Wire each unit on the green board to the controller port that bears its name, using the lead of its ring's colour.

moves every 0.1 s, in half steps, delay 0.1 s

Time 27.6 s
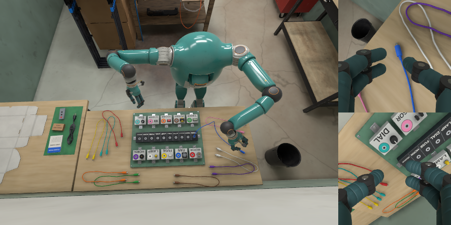C568 R444726358501594467580479443028t500477645i512522646m488522646e404708430 L611761298563572470430536439021t500519645i512482647m488481646e633694356

L534554489492502475500
L523548492495502485500
L516542492
L509524495
hold
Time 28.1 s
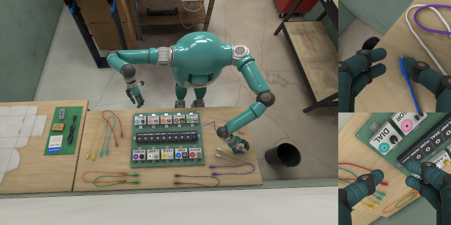C568 R444726358501594467580479443028t500477645i512522646m488522646e404708430 L619774295573558465435544438021t500519645i512482647m488481646e629704354

hold
L495516497
L492534496500502500500
L494538496
L497530497
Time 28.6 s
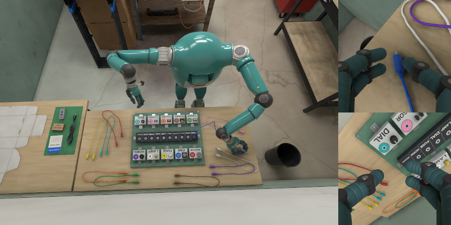C568 R444726358501594467580479443028t500477645i512522646m488522646e404708430 L618779294573558464435544438021t500519645i512482647m488481646e628707354

L498516501
L501512504
L501510504502500499500t500499501i500504500m500504500
Lt500498501i500505500
Lm500504500
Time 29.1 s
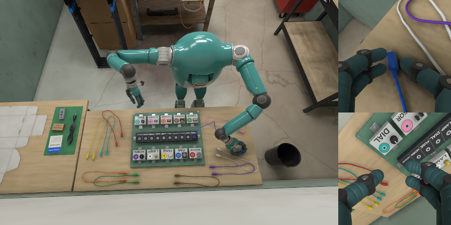C568 R444726358502594467580479443028t500477645i512522646m488522646e404708430 L617781294573558463435543438015t500515644i512483647m488483646e626709353

Lt500498501i500505500m500504500
Li500505500m500504500
L503506503t500498501i500505500m500504500
Lt500503501i500505500m500499500
Li500505500m500499500
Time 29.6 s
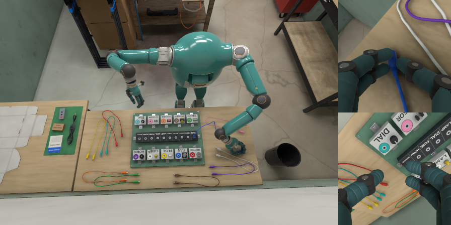C568 R444726358502594467580479443028t500477645i512522646m488522646e404708430 L617781294573558464435544438006t500511644i512490647m488486647e626709353

Lt500504501i500505500
Lt500494498i500505497m500508497
Lt500486494i500510494m500515494
Lt500480490i500514492m500519492
L503500501i500511494m500519492
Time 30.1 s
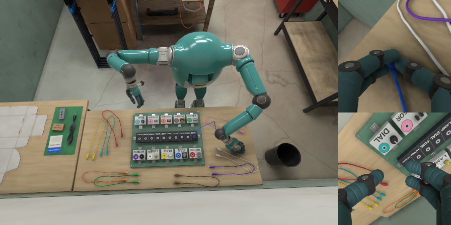C568 R444726358502594467580479443028t500477645i512522646m488522646e404708430 L618782294573558464435544438000t500508643i512499643m488486646e626710353

L501486502t500484492m500520492
L500468500t500487494i500506497m500519492
L500458500t500493497i500502499m500515494
L500462500t500497499i500499501m500512496
L500476500m500511496
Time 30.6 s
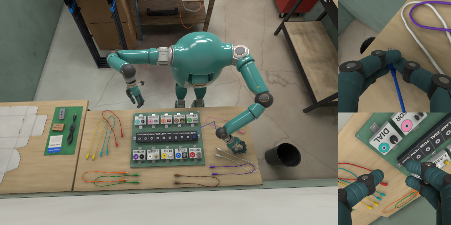C568 R444726358502594467580479443028t500477645i512522646m488522646e404708430 L618775294573558464435544438000t500507643i512500643m488486647e628706353

L500492500
Lt500494498i500501500m500511496
hold
R498500501 L500496500
R483500506 L498478501
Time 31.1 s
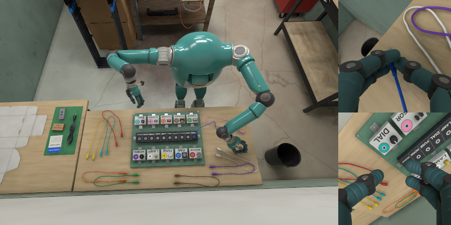C568 R444726358501594467580479443028t500477645i512522646m488522646e404708430 L618773294573558464435544438000t500508644i512499644m488486647e628704354

R466498513e499516521 L494456500497498503500t500493497i500502499m500512496
R447500519e499514540 L473436501486492515500
R436502523e503506554 L448424500473486528500e503478503
R436502523e502502552 L423424498466480537500e491470499
R446502520e506496542 L413434497463476542500t500491497i500503499m500513495
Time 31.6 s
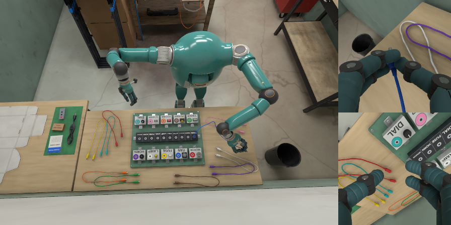C568 R432726362502594467580479443028t500477645i512522646m488522646e404711438 L609757294567563461435524428000t500508644i512499644m488487647e630698355

R456502514e505492534 L405444498463474546500t500493497i500502499m500512495
R464500512e504490532 L404456496463472548500
R479500507e502494520 L406472497466470549500t500493497
L406482497466468551500
L408490497471466552500t500492497i500502499m500513495
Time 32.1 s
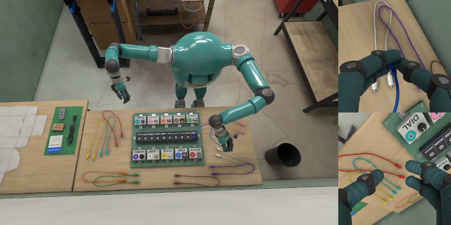C568 R422726365502594467580478444028t500477645i512522646m488522646e405709447 L583745292548573452458471414000t500508644i512499644m488486647e622694353

R502502499 L408496497473466553500t500491496i500503499m500514495
L408498497476466554500t500492497i500502499m500513495
L410500496480466555500t500491496i500503499m500514495
L408502497483464556500m500514494
L406504497485464556500
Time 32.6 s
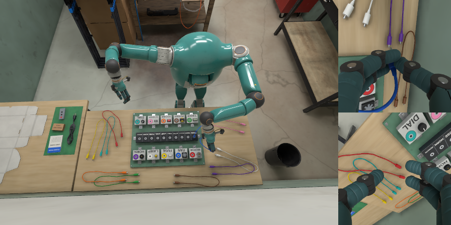C568 R423727365502594467580479443028t500477645i512522646m488522646e405709447 L557745291525580446511442419000t500508645i512499644m488486648e612700350

L404508496487464555500t500489494i500505497m500516493
L402514496491464556500t500491496i500503498m500514494
L398520496493464557500t500489495i500505498m500516494
L399530495495464556500t500487493i500506497m500516493
L408538495499470549500t500484492i500508496m500518492
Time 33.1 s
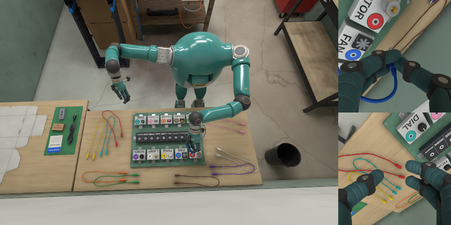C568 R423727365502594467580479443028t500477645i512522646m488522646e405709447 L529749289502582443565456439000t500507644i512500644m488486648e598709350

L423542496500476540500t500482490i500509495m500520491
L447542499501482529500t500481489i500511494m500522490
L470544499501488521500t500483491i500509495m500520491
L487544500500494513500t500489495i500504498m500515494
L497540499t500493497i500501500m500512496
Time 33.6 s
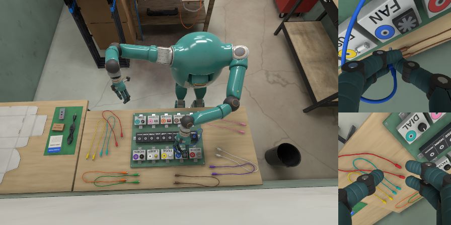C568 R423727365502594467580479443028t500477645i512522646m488522646e405709447 L513760288488580442586479453000t500506644i512501643m488486648e587719353

L500522500501500502500
Lm500513495
L500500500
hold
L500502500
L500506500503500503500
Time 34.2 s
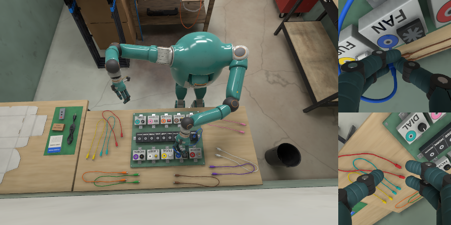C568 R423727365502594467580479443028t500477645i512522646m488522646e405709447 L513765288487581442586480453000t500507644i512500644m488486648e587723354

L500510500504500507500
L500512500
L501514502
L500514500
L500510500
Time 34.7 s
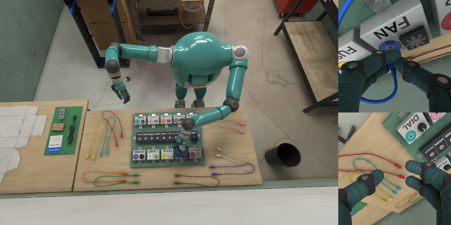C568 R423727365502594467580479443028t500477645i512522646m488522646e405709447 L513768288485581444587484453000t500507644i512500644m488486648e588724354

L500508500t500491496i500504498m500514495
L500506500t500488494i500505497m500516494
Lt500486493i500507496m500517493
Lt500484492i500508496m500519492
Lt500479488i500512493m500523489
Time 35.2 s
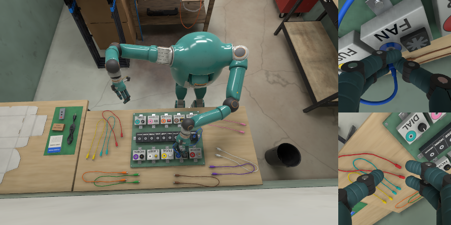C568 R423727365502594467580479443028t500477645i512522646m488522646e405709447 L513768288485581443587484453000t500507644i512501644m488487648e588725354

L499512498504500499500t500473482i500517490m500529485
L499520498t500473482
L501524497504500501500i500517490m500529485
L503528497506498500500i500516490
L503526497506498498500
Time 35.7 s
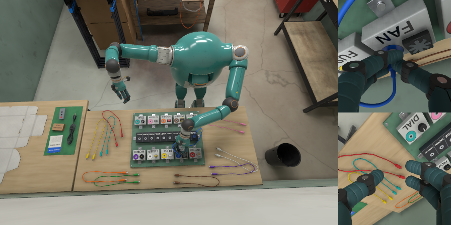C568 R423727365502594467580479443028t500477645i512522646m488522646e405709447 L512770288484582444587485452000t500504643i512503643m488487648e587725355

L502516499
L502508499
L502500499
L501498497
hold
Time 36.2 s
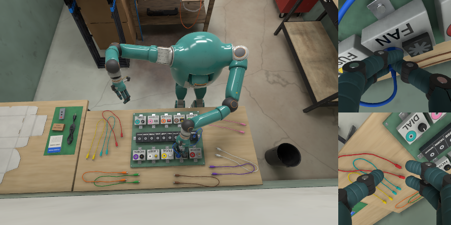C568 R423727365502594467580479443028t500477645i512522646m488522646e405709447 L513770288485583446587485453000t500504643i512503643m488487647e587725355

L502500499
Lt500479488i500512493m500525488
Lt500482490i500510495m500523490
Lt500489494i500503498m500517493
Lt500503500i500490502m500505497
Lt500512502i500482503m500497499
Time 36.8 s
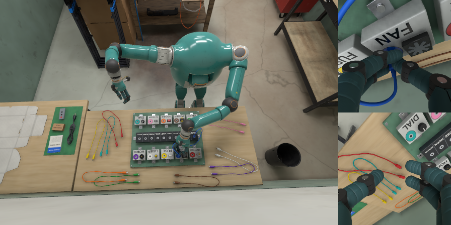C568 R423727365502594467580479443028t500477645i512522646m488522646e405709447 L513770288485583446587485453000t500505643i512501644m488487648e587725355

Lt500514502i500482503m500495499
Lt500514502i500487502m500495499
Lt500506501
Lt500501500m500499500
hold
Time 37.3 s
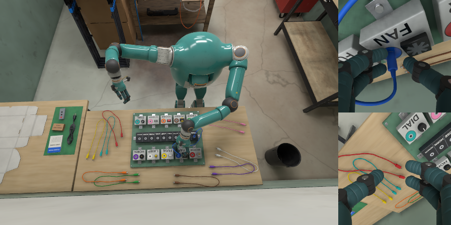C568 R423727365502594467580479443028t500477645i512522646m488522646e405709447 L513770288485583446587485453021t500520645i512483647m488482646e587725355

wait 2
R495500485497510497500t500503500i500497500m500497500 L502480506
R490500470494518494500t500505499i500496499m500496499 L504456511
R486504456490528489500t500503500i500497500m500497500 L506430517
R481512449488538483500t500506498i500496499m500496499 L513414525
R481524447484546478500t500512495i500490497m500490497 L532402532501500497500
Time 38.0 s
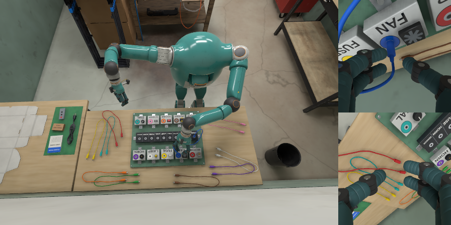C568 R421727359502593463570472435021t500481645i512519646m488519646e405709445 L514761290485583446587485453020t500519645i512482647m488482647e589721353

R482538447481554475500t500503500i500498500m500498500 L551398540503500497500
R484546453479556469500t500496502i500502501m500502501 L571408544505500496500
R486552456478558465500t500492503e504530518 L590422548505498496500
R486554458479558463500e505532515 L602440553507498496500
R487554460479556461500e506538513 L609454557507498496500e601470505
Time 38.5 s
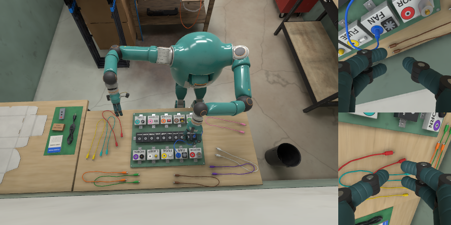C568 R416737344503584447521447418017t500483645i512517646m488517646e405713446 L529735301487584448587484453020t500519645i512482647m488482647e604711350

R488558464479554456500 L614474557507498496500e614458513
R489558466479552454500 L616480559507498496500e618454524
R489564466478550452500 L619492560509498495500e619456536
R491564467480548452500 L617492560509498495500e614464547
R492564469483542455500 L619496562511498494500e611480556
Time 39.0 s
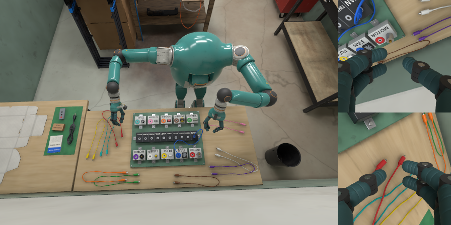C568 R412753334504571430456438435020t500480645i512518646m488518646e408727448 L560727318490587452587484453020t500519645i512482647m488482647e634701356

R493560471485534461500 L617498560509498497500
R496554474487526466500 L616500559509498497500
R497548478489520474500 L616502559509498495500
R500544481495512485500 L619502560509498495500
R501538485497506492500 L616500559507498496500
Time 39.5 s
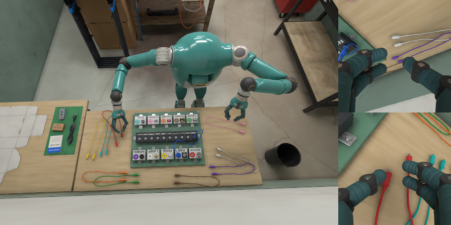C568 R411768325505559420420454461020t500480645i512518646m488518646e414745447 L592726335494590457587483453020t500519645i512482647m488482647e663698376

R501522491 L609500557507498496500
R501508497 L604500554508498497500
L596500548506498498500
L588500545503498497500
L583498542503498497500e477400659
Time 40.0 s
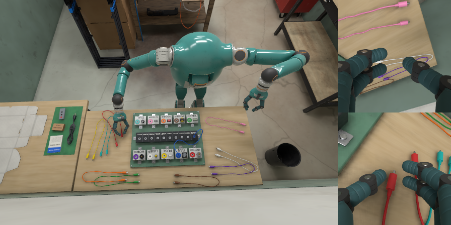C568 R411774323505558419418456464020t500480645i512518646m488518646e415748445 L621726351498593463587483454020t500519645i512482647m488482647e682685416

L588498545503498497500e462424641
L593498545e458448628
L583498540501498497500e462470597
L568500532
L552502525
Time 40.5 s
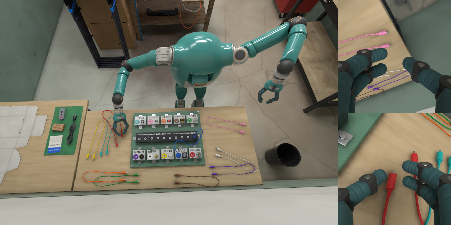C568 R411774323505558419418456464020t500480645i512518646m488518646e415748445 L643726362500594465587483454020t500519645i512482647m488482647e672666453

L542500520501500497500
L523502513
L508502506502500499500
L500500500
hold
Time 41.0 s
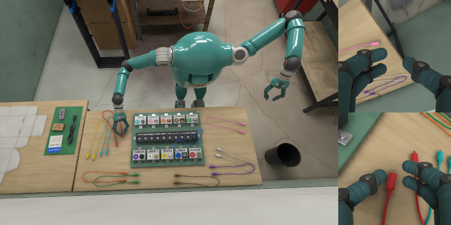C568 R411774323505558419418456464020t500480645i512518646m488518646e415748445 L654726368501594467587482454020t500519645i512482647m488482647e668665461

R500502500
R496516499
R491532499
R491536499
R496532499
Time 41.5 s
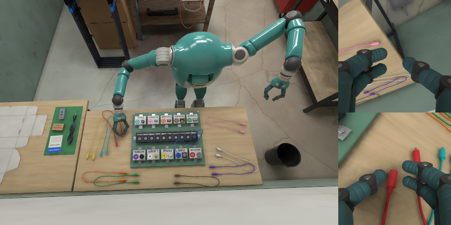C568 R410777323505558419418456464020t500480645i512518646m488518646e416749445 L653726368501594467587482454020t500519645i512482647m488482647e668665460

R499530503
R497534503t500500501i500497500m500497500
R494534502t500500502i500496500m500496500 L497500497
Ri500496500m500496500
Rt500497504i500496500m500499500
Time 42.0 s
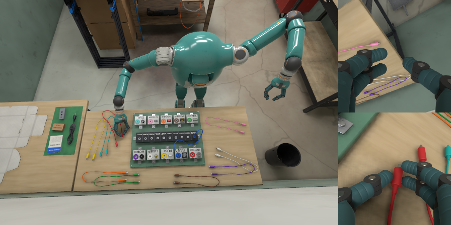C568 R411780323505556418418456465009t500490642i512516646m488516646e417751445 L654726368501594467587483454020t500519645i512482647m488482647e669665460

Rt500491504i500496500m500500499
Ri500496500
Ri500495500m500499500
Ri500495500m500500501
Ri500495500
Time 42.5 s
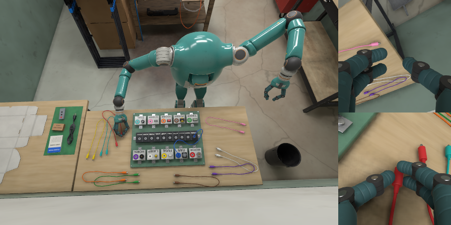C568 R410781323505556418418456465005t500492641i512511646m488517646e417752445 L654727368501594467587483454020t500519645i512482647m488482647e668665460

Ri500495500
Rt500496503i500497499m500496499
Rt500504499i500491495m500489495
Rt500512495i500485492m500483493
Rt500514493i500483491m500482492
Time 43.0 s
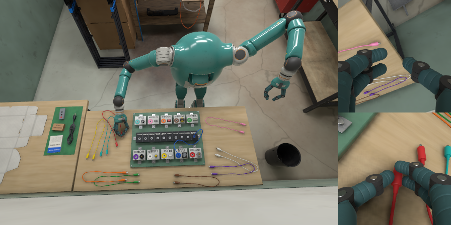C568 R410780323505556417418456465003t500491642i512508647m488516647e418752445 L654726368501594467587483454020t500519645i512482647m488482647e668665460

R493520504i500489494
R493502504t500512494
R492480503i500491496
R496458501
R502448499t500508497i500495498m500486495
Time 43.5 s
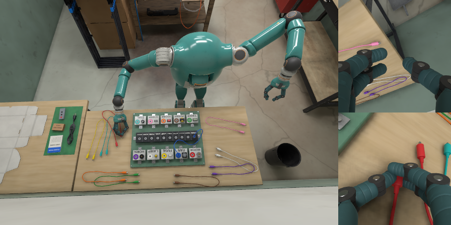C568 R409779323504558419418456464000t500494641i512500643m488515646e417750445 L653726368501594467587483454020t500519645i512482647m488482647e668665460

R502466499t500502500i500499500m500490497
Rt500501500i500501500m500492497
Rt500503499i500499499m500491497
Ri500498499
R499502503t500505499
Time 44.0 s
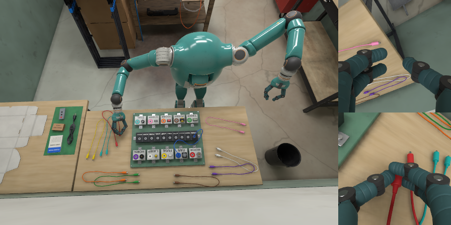C568 R409772323505558419418456464000t500492642i512501644m488515646e415747445 L654726368501594467587482454020t500519645i512482647m488482647e668665460

R489512510
R476522516
R473528520t500505498
R476530516
R487528511
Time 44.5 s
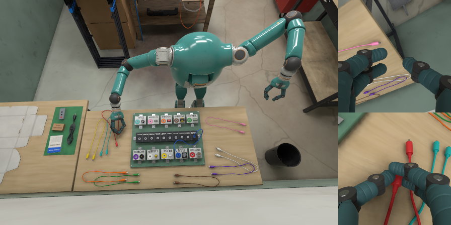C568 R405777326505558419418456464000t500492643i512501644m488515647e416748447 L653726368501594467587482454020t500519645i512482647m488482647e668665460

R497526503m500493498
R500516500t500502499i500499499m500497499
R500506500t500499500i500501500m500501500
Rt500497501i500502500m500501500
Rt500495501i500503500m500502500
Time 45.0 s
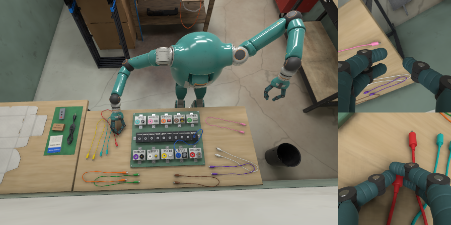C568 R404780327505558418418456464000t500493642i512502644m488517647e417749448 L654726368501594467587482454020t500519645i512482647m488482647e668665460

Rt500494501i500504500m500503499
Rt500489502i500513501m500505499
Rt500486504i500513502
Rt500483505i500511502m500501500
Rt500482505m500497500
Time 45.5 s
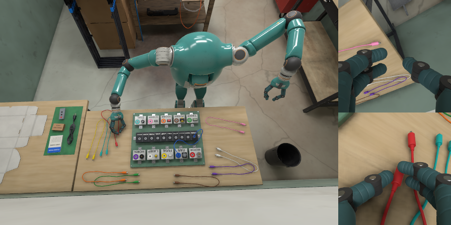C568 R403780327504557418418456465012t500489642i512514645m488522646e417749448 L654726368501594467587482454020t500519645i512482647m488482647e668665460

Rt500482505i500503501
R503518503t500481505
R503526503t500490504i500498500m500498500
R503528503t500497503i500495500m500496500
Rt500498503m500496500
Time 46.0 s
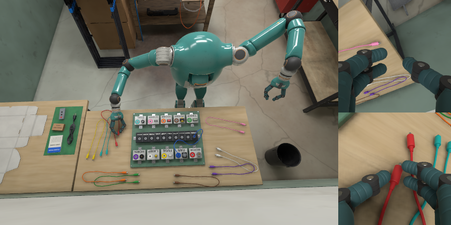C568 R404780327505557418418455465013t500487642i512517646m488519646e417750448 L654726368501594467587483454020t500519645i512482647m488482647e668665460

Rt500497504i500496500m500496500
Rt500497504i500495500m500501500
Rt500492504
Ri500495500
R494520500i500495500m500499500
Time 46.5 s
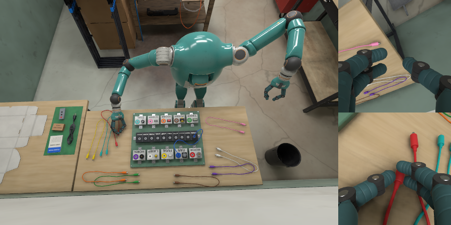C568 R404780327505557418418456464005t500492642i512510647m488519647e417750448 L654726368501594467587483454020t500519645i512482647m488482647e668665460

Ri500495500
Rt500496503i500498499m500497499
Rt500505499i500493496m500490496
Rt500512495i500488493m500484494
R494516500t500513494i500487493m500482493
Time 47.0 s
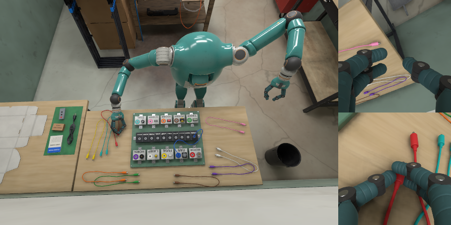C568 R404781327505557418418456464000t500494641i512503645m488518646e417750448 L654726368501594467587483454020t500519645i512482647m488482647e668665460

R494498502t500512494i500488494m500481493
R494478502t500512494
R497458499
R502452499t500509497i500493497m500485495
R500468500t500503500i500498500m500490497
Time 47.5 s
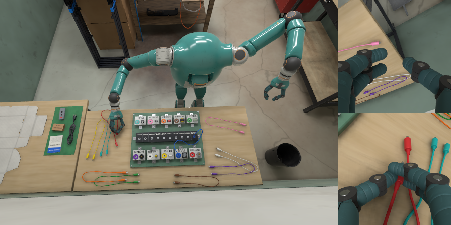C568 R404775327505558419418456464000t500495641i512500643m488517647e416748448 L653726368501594467587482454020t500519645i512482647m488482647e668665460

R500490500t500502500i500499500m500491497
Rt500504499i500497499m500490497
Rt500505498
R500498500
R500482500i500496498
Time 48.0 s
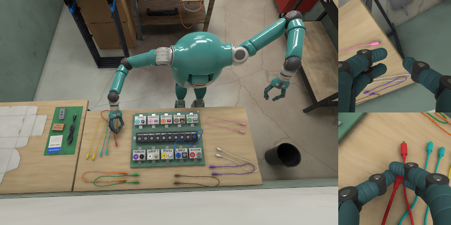C568 R404772327505558419418456464000t500494643i512501645m488517647e415746448 L653726368501594467587482454020t500519645i512482647m488482647e668665460

R504460499502500499500
R522440497510502491500
R544426492518504479500
R567422486526508470500
R585428483531510467500e469426437
